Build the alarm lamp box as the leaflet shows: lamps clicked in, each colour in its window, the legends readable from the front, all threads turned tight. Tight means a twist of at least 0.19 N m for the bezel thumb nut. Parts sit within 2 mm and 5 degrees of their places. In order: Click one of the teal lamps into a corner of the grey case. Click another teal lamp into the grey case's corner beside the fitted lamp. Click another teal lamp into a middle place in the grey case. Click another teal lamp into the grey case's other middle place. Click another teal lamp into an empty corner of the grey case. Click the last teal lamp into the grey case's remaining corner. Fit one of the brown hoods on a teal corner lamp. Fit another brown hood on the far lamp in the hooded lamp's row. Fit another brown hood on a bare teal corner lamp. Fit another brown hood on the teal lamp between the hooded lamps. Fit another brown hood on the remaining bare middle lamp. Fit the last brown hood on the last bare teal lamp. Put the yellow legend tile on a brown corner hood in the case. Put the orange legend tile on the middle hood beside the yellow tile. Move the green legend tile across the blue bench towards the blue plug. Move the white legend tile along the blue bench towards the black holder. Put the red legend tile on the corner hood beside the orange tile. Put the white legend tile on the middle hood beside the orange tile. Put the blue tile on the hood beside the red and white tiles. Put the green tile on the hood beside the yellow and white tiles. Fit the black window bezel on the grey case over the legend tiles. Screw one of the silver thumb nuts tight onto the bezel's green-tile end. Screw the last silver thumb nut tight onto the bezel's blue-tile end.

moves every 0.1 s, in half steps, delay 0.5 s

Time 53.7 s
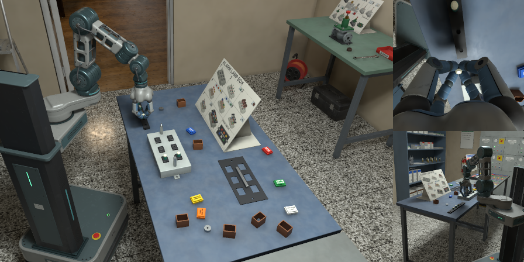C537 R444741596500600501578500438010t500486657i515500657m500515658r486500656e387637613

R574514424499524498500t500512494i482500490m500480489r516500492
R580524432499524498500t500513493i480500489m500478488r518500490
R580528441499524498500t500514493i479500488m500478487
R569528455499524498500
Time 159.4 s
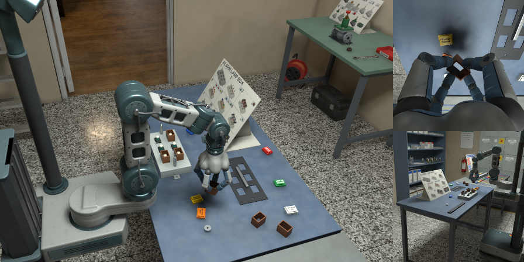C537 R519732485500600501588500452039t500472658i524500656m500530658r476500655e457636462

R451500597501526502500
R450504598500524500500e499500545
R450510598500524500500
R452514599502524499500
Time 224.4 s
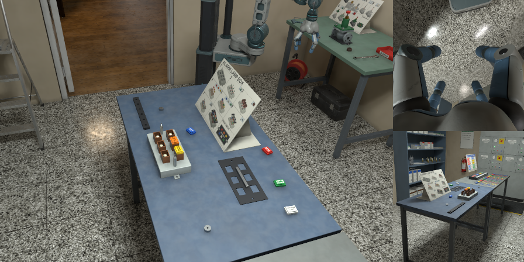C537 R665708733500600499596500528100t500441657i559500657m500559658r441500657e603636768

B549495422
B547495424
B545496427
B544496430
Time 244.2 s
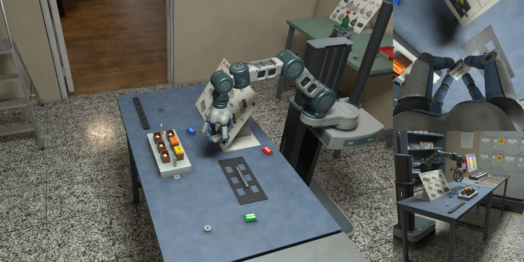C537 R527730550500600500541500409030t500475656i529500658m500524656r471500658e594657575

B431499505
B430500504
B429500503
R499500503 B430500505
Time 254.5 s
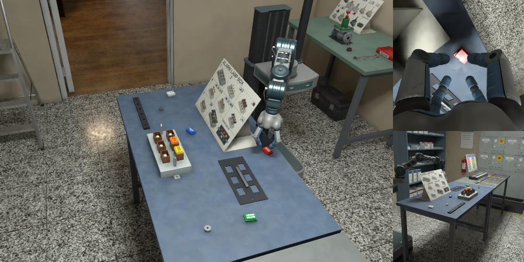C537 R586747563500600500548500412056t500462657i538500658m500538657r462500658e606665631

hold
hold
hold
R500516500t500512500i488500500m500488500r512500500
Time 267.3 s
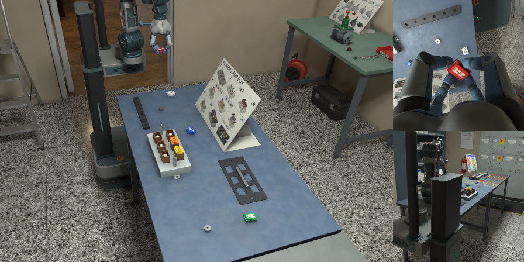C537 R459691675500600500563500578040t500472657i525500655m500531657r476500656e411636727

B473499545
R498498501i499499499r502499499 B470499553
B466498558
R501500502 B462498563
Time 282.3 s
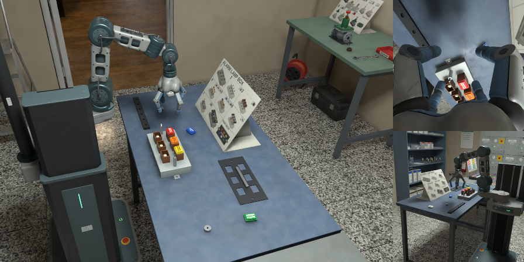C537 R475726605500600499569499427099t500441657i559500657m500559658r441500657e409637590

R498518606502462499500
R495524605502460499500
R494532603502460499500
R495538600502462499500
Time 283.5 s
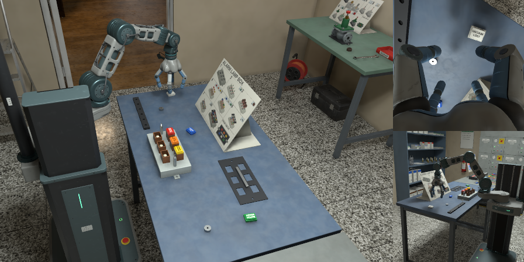C537 R472741670499600499600501505099t500441657i559500657m500559658r441500657e423651624

R500514513502470499500
R500506504502486499500
hold
hold
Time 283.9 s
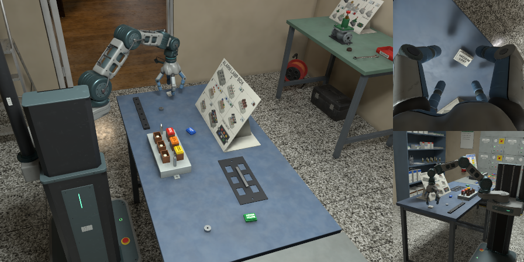C537 R471752683499600499594501533099t500441657i559500657m500559658r441500657e427661634

hold
R500510500t500512500i488500500m500488500r512500500
R500522500502500499500
R498530501t500512500i488500500m500488500r512500500
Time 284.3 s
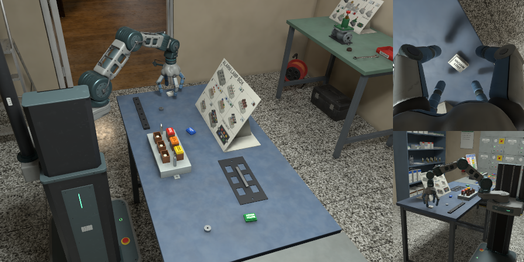C537 R471754685500600500589500545099t500441657i559500657m500559658r441500657e427662635

R498528501t500512500i488500500m500488500r512500500
R500520500t500512500i488500500m500488500r512500500
R500510500t500512500i488500500m500487500r512500500
R500504500t500512500i488500500m500487500r512500500
Rt500512500i488500500m500487500r512500500
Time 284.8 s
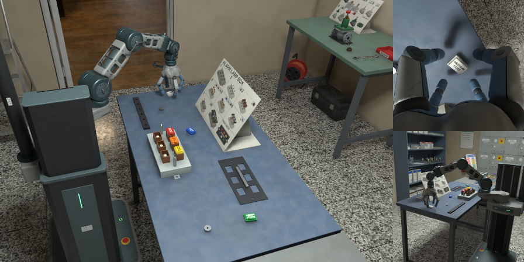C537 R471758685500600500589500545078t500452657i549500657m500549658r451500657e428663635

R500500500t500512500i488500500m500487500r512500500
Rt500501500m500498500
Rt500503498i498500499m500494497r502500499
R500500500t500505496i498500497m500490494r502500497
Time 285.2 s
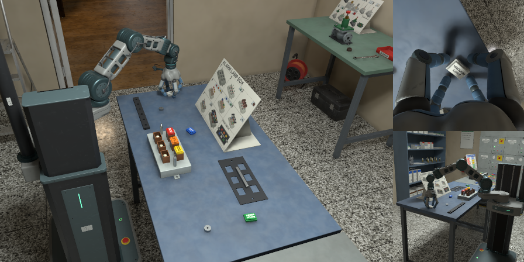C537 R471761685500600500589500545049t500467658i535500657m500534658r465500657e428664636

R500496500m500490495
R497490499t500505498i499500498
R492480497500506500500
R480468496500512500500r501500500
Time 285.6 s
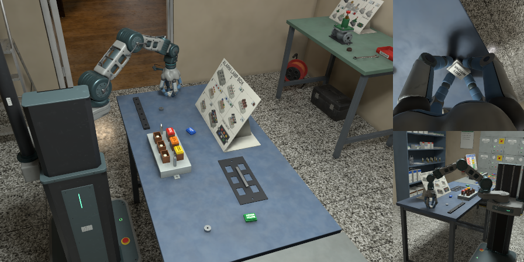C537 R471761686500600501589500545041t500471658i525500657m500531659r475500657e428664636

R457452494500522500500m500492497e471458481
R434440492500528500500
R421436489498530501500
R414438488498530501500
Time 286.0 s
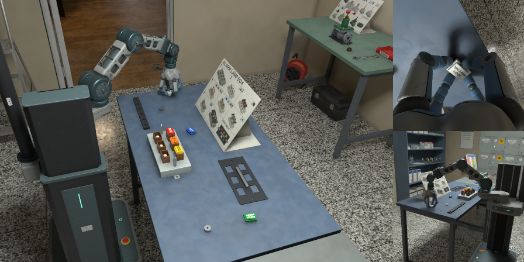C537 R470759685500600501590500544040t500471657i525500655m500530657r476500655e427663635

R410446488498530501500i500500501
R408452485499532503500
R404458486499532503500
R402464485498532501500i498500499m500491497
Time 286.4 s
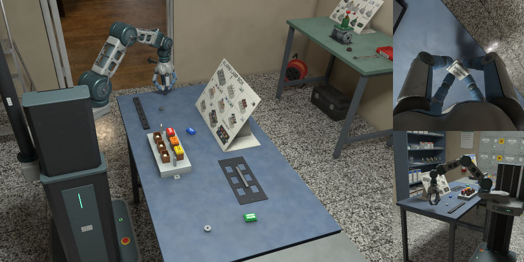C537 R458747683501600501596499527040t500471657i525500655m500530657r475500656e418652631

R400470486498530501500
R397474485498530501500
R397480485499530503500
R397484485501530502500
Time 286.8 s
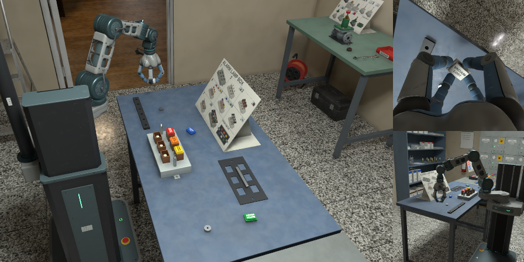C537 R439737680500600501600500504040t500471657i525500656m500530657r476500656e404643624

R397488485500530500500
R397492485498530501500e449492469
R397496485498530501500e455496471
R402498485499532503500
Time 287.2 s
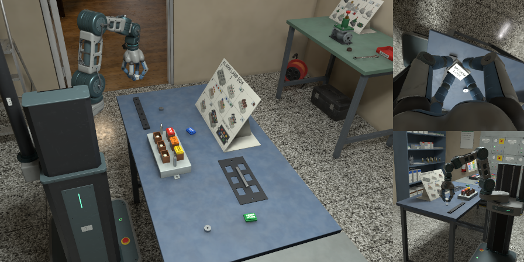C537 R417732677500600501598500482040t500471657i525500655m500530657r475500656e389638617

R419498488499532503500
R440498491498528501500
R469500495498518501500
hold
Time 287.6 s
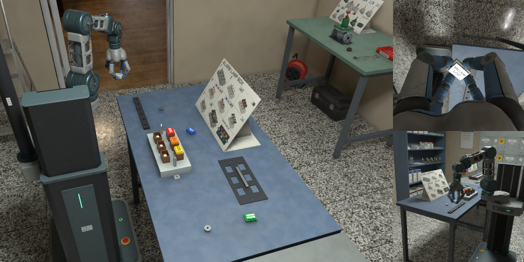C537 R396730674501600501592500460040t500471657i525500655m500530657r475500656e378636609

hold
hold
hold
hold
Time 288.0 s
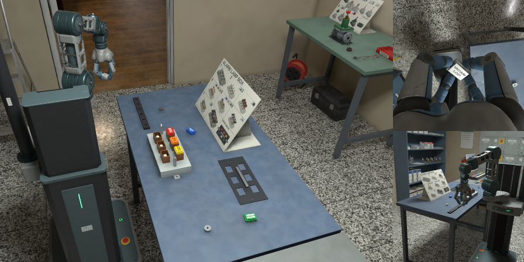C537 R383730672500600500582500443040t500471657i525500655m500530657r475500656e371636606

B494500496
B485500489
B474500481
B464501473
B455501466
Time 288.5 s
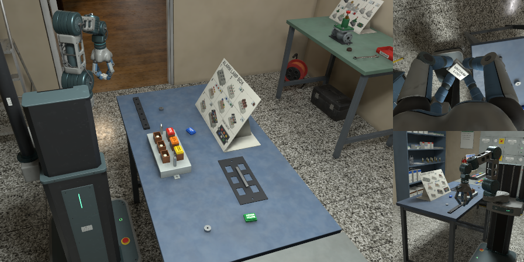C537 R383730672500600500582500443040t500471657i525500655m500530657r475500656e371636606

R504498498 B448502462
B442502458
B438503455
B436503453
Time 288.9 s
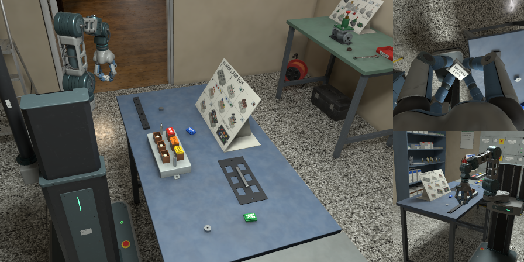C537 R390730663500600500580500440040t500471657i525500655m500530657r475500656e378636596

R499500498502500499500 B435503454
B436503456
B440503457
Rt500506498r500499500 B445502461
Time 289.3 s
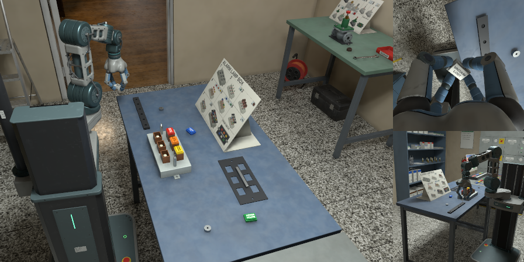C537 R411730637500600500572500430040t500471657i525500655m500530657r475500656e391636571

B451502467
B460501472
R499500503 B469501478
B479501486
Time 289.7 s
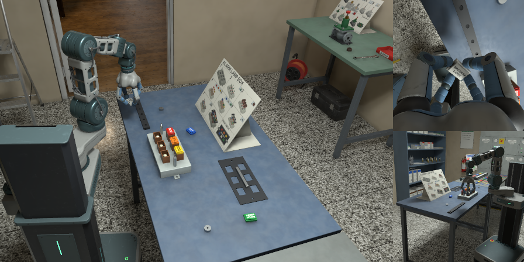C537 R431730602500600501561500421040t500471657i525500655m500530657r475500656e401636540

B490500493
B498500495
B501500485
B501500471
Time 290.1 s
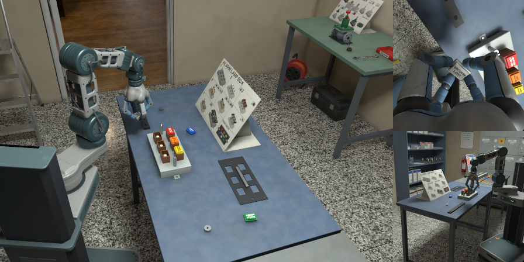C537 R442729576500600501553501415040t500471657i525500655m500530657r475500656e405636520

B500500457
R502500499 B500500447
B500500439
R502500499 B500500433
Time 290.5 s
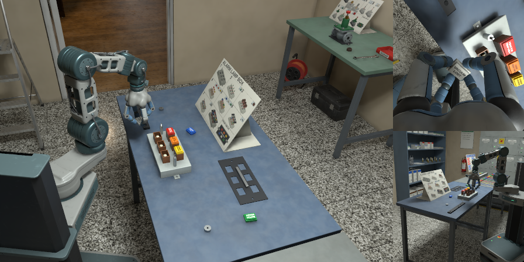C537 R444730572500600501551500414040t500471657i525500655m500530657r475500656e406636517

B500500429
B501501427
B501501426
B500501428
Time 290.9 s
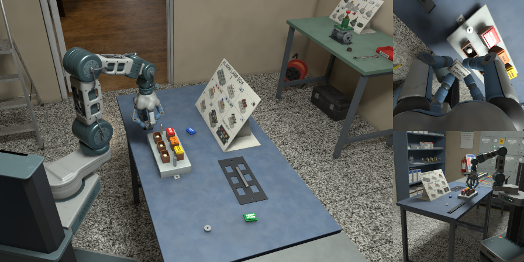C537 R458730562501600500538500408040t500471657i525500655m500530657r475500656e414636512

B500501433
B500501441
B500501449
B500501460
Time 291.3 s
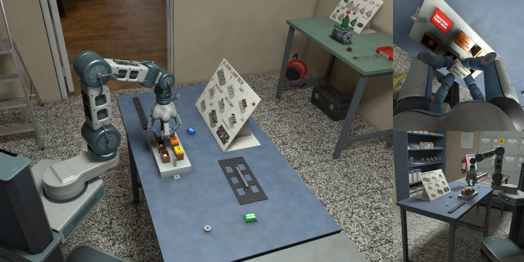C537 R478730543501600500517500401040t500471657i525500655m500530657r475500656e424636504

B500501472
R499500503 B500501485
R497500504
hold
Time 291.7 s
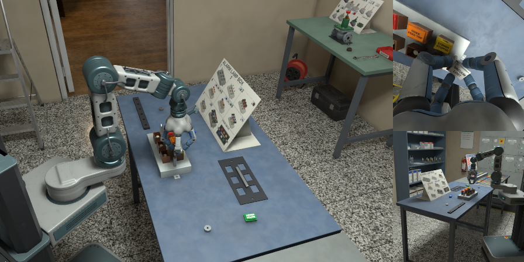C537 R491730522501600500497500400040t500471657i525500655m500530657r475500656e430636495

hold
hold
R487500520500492500500 B500500500
R471500541500484500500
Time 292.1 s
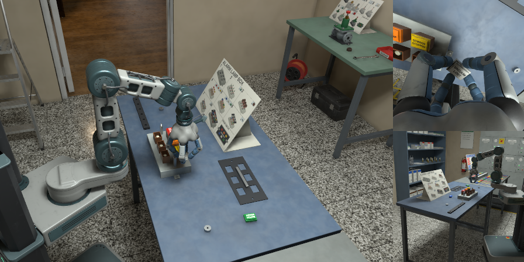C537 R495730513501600500490500401040t500471657i525500655m500530657r475500656e432636492

R455502564500480500500
R445504580500480500500
R442510586500480500500
R440516587500480500500i500499500m499491497r500499500
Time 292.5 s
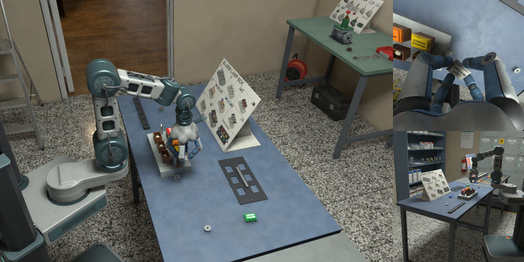C537 R494730514501600500490500400040t500471657i525500655m500530657r475500656e431636493

R443524583501480502500
R447530579501480502500
R457530563501480502500i500499500m499491497r501500499
R468526544500480500500
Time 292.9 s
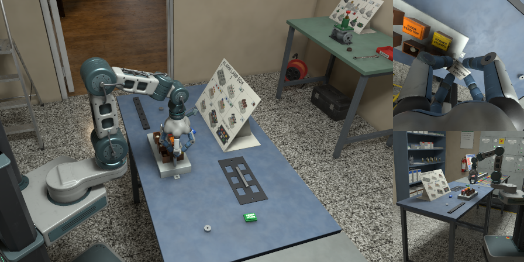C537 R485730528501600500505500400040t500471657i525500655m500530657r475500656e426636497

R480520527500482500500
R488512517500482500500
R495506509
R499502503503496501500
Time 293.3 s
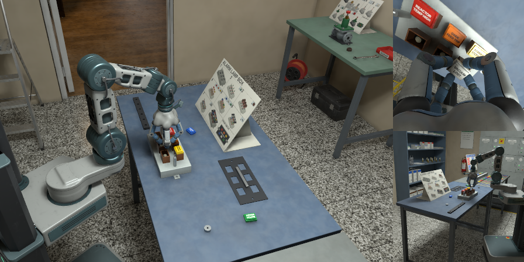C537 R473736545500600500519500402040t500471657i525500655m500530657r475500656e425636504

hold
hold
hold
R502504499
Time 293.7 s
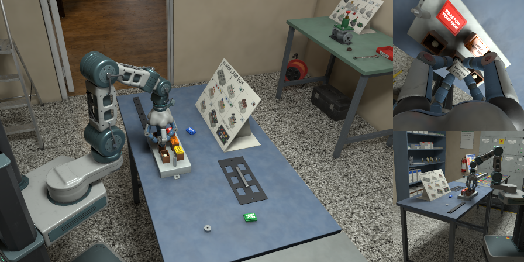C537 R469740551500600499532499405040t500471657i525500656m500530657r475500655e426636507

R502510499499502498500
R500512500
R498510501
R500508500
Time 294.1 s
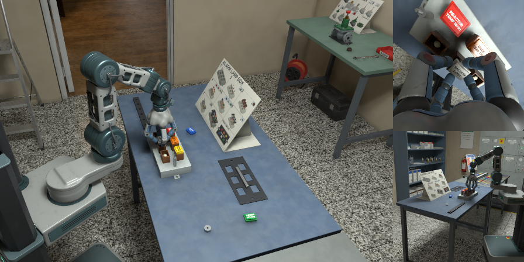C537 R469740551500600500533501405040t500471657i525500656m500530657r475500655e426636507

R500508500
R500508500
R500508500
hold
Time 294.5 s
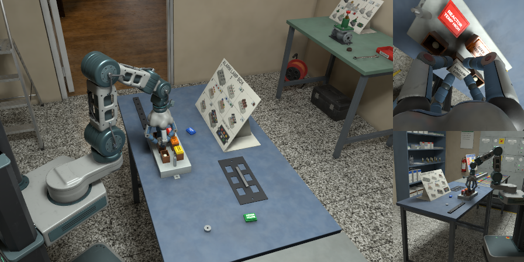C537 R469742551500600500532500405040t500471657i525500656m500530657r475500655e427636508

hold
Ri498500499m499491497r501500500
Ri499500500m499491497
hold
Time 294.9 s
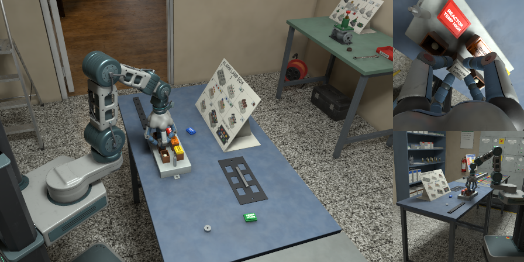C537 R469743551500600500532500405040t500471657i525500656m500530657r475500655e428636509

Rt500503499m500496499
R500498500t500500499i500500499m500499500r500500499
Rt500498500i502500500m500502500r498500500
R500498500t500496500i505500500m500504500r495500500
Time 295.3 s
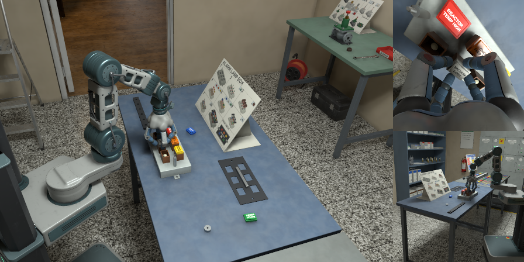C537 R469744551500600500532500405040t500471657i525500655m500530657r475500655e428636509

R500488500t500492500i509500501m500507499r491500501
R501468502i509500501r491500501
R514454520500496500500m500504500r493500502
R534450548498492501500t500499500i504500501r495500501
R553456572498490501500i503500501r497500501e546510544
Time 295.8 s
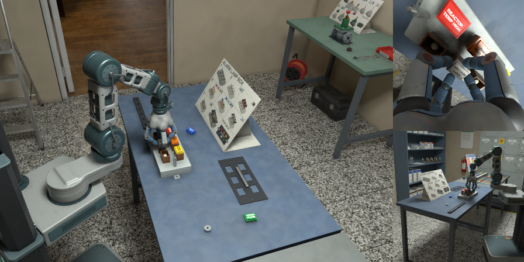C537 R469744551500600500532500405043t500470657i526500655m500531658r474500655e428636509

R562468586500488500500
R564486587500486500500
R563506589500488500500
R562528588502488499500
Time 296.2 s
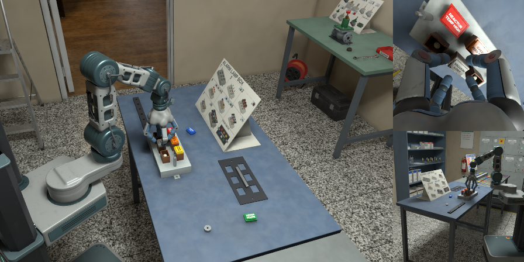C537 R471736554501600500534500406056t500462657i535500656m500537657r465500657e428636510

R559544580502488499500
R555558573502488499500
R550572567502488499500
R540574556502488499500
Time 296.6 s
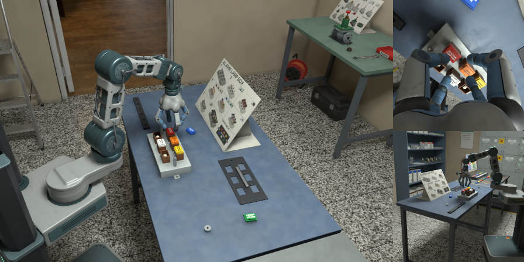C537 R483731571500600499542499409057t500463657i537500657m500538658r463500657e440641524

R530564543503488496500
R520548528503488496500
R512532516502486499500
R509520509502490499500
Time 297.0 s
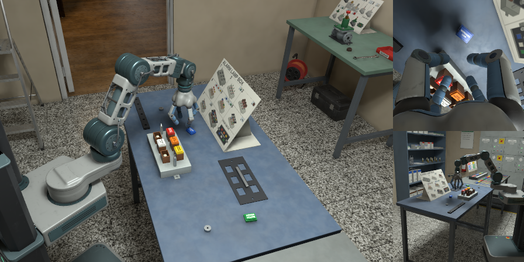C537 R495740588499600499549499413057t500463657i537500657m500538658r463500657e452654539

hold
hold
hold
R496504502
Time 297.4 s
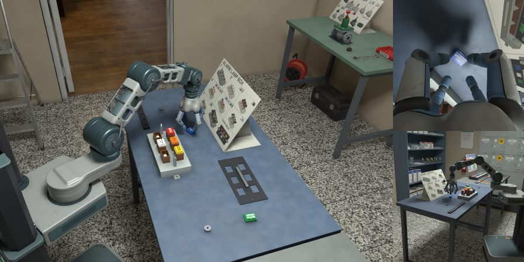C537 R501753596500600499557499418057t500463657i537500657m500538658r463500657e457663546

R495512504
R495524504
R498532501
R500528500
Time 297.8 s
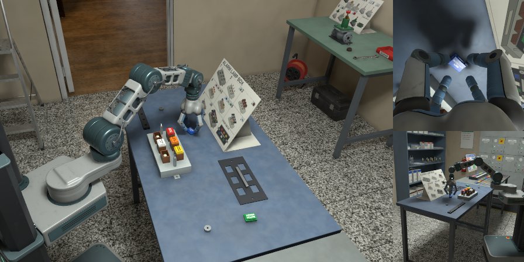C537 R501754597500600500560500420057t500463657i537500657m500538658r463500657e457664546

R500516500
R500506500
hold
hold
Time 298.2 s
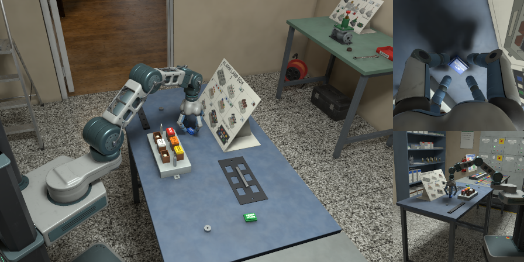C537 R501758598500600500559500420057t500463657i537500657m500538658r463500657e457666547

R500500500t500511500i488500500m500488500r511500500
R500502500
Rt500511500i488500500m500487500r512500500
Rt500503500i498500500m500497499r502500500
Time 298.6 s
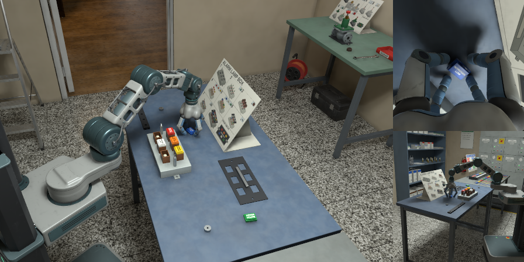C537 R501761598500600500559500420057t500463657i537500657m500538658r463500657e457666548

Rt500502498i498500498m500494497r502500498
Rt500503497i497500497m500492495r503500497
Rt500506497i493500497m500489496r506500497
hold
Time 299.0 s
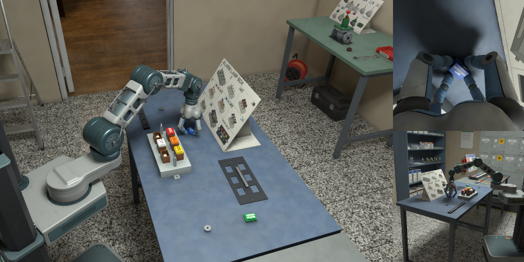C537 R501761598500600500559500420040t500471658i527500657m500530659r473500657e458666548

R500496500t500507499i495500499
R501490497
R499478494
R498464483
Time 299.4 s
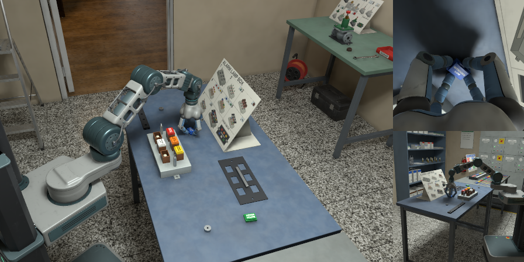C537 R501761598500600500559500420040t500471657i524500656m500529657r476500655e458666548

R494442465500504500500
R488424448501508502500
R480418436501514502500
R471422432498518501500
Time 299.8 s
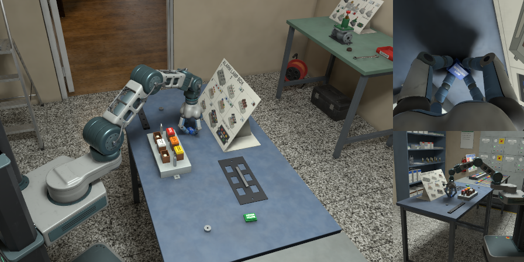C537 R501759597500600500559500420040t500471658i524500656m500529658r476500655e457665547

R459432429498520501500
R446444430498520501500
R429462437498518501500e442454435
R414482446499518503500
